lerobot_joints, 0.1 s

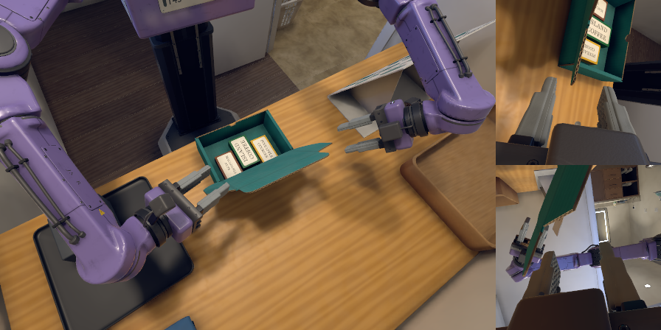R joints 101 35 47 58 47 -107 97, 564 -159 226, -31 91 -28, -94 -33 -3, 42. L joints 93 24 72 40 10 -123 -20, 589 168 201, -41 -57 -71, -85 -4 53, 44. Torso joints 767. Base. Camera 748 -216 713, -35 25 -90, 46 89 7
{"right_j1.pos": 101.1, "right_j2.pos": 34.5, "right_j3.pos": 46.7, "right_j4.pos": 57.6, "right_j5.pos": 46.9, "right_j6.pos": -107.2, "right_j7.pos": 97.3, "right_grip.pos": 45, "left_j1.pos": 93.3, "left_j2.pos": 24.1, "left_j3.pos": 71.6, "left_j4.pos": 39.5, "left_j5.pos": 9.5, "left_j6.pos": -123.0, "left_j7.pos": -20.4, "left_grip.pos": 47, "t1.pos": 767.2, "forward.pos": 0.0, "left.pos": 0.0, "turn_left.pos": 0.0}

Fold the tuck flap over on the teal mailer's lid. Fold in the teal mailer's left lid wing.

{"right_j1.pos": 98.2, "right_j2.pos": 33.3, "right_j3.pos": 46.0, "right_j4.pos": 52.8, "right_j5.pos": 55.2, "right_j6.pos": -103.7, "right_j7.pos": 118.0, "right_grip.pos": 42, "left_j1.pos": 93.4, "left_j2.pos": 24.1, "left_j3.pos": 71.6, "left_j4.pos": 39.5, "left_j5.pos": 9.4, "left_j6.pos": -122.9, "left_j7.pos": -20.3, "left_grip.pos": 47, "t1.pos": 767.2, "forward.pos": 0.0, "left.pos": 0.0, "turn_left.pos": 0.0}
